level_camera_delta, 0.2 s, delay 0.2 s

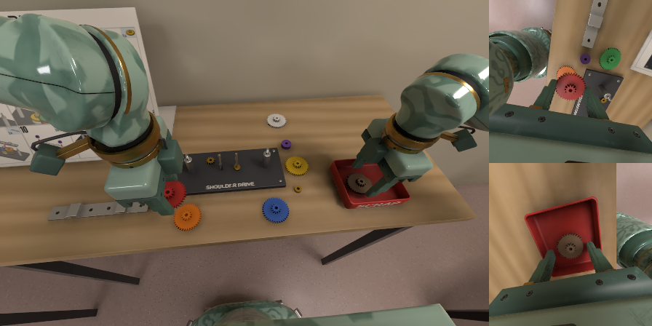R 260 367 219, 0 100 0, 9 0 -100, 61. L -129 302 151, 0 100 1, -10 -1 100, 52. Base. Camera 402, 0 82 57, 100 0 0

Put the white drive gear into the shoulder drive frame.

R482457523500500500503 L500500500500500500491 B500500500
